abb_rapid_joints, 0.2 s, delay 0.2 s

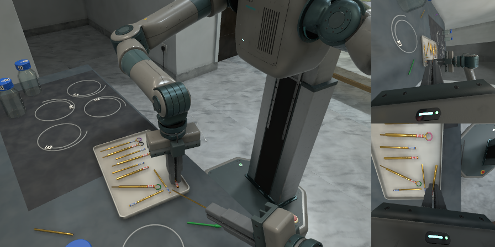R joints 75 -4 -90 88 -105 90 11, 507 163 826, 0 1 -100, -99 16 0, 6. L joints 23 78 -38 96 151 -60 -4, 524 377 943, 23 -91 -34, 8 -33 94, 3. Torso joints 691. Base. Camera 736 648 1425, -38 -70 -61, -88 48 0
T_ROB_R: MoveAbsJ [74.8,-3.8,-90.2,87.6,-105.4,89.8,10.6], vmax, fine, tool0;
T_ROB_R: g_MoveTo 6.0;
T_ROB_L: MoveAbsJ [22.7,78.1,-37.5,96.0,151.5,-59.6,-3.9], vmax, fine, tool0;
T_ROB_L: g_MoveTo 2.8;
Set_torso [691.4];
Set_base [0.0,0.0,0.0];

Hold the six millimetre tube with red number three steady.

T_ROB_R: MoveAbsJ [76.6,0.9,-83.6,87.4,-101.5,83.1,-10.3], vmax, fine, tool0;
T_ROB_R: g_MoveTo 0.0;
T_ROB_L: MoveAbsJ [22.8,78.1,-37.6,96.0,151.4,-59.6,-3.7], vmax, fine, tool0;
T_ROB_L: g_MoveTo 5.2;
Set_base [0.0,0.1,0.0];
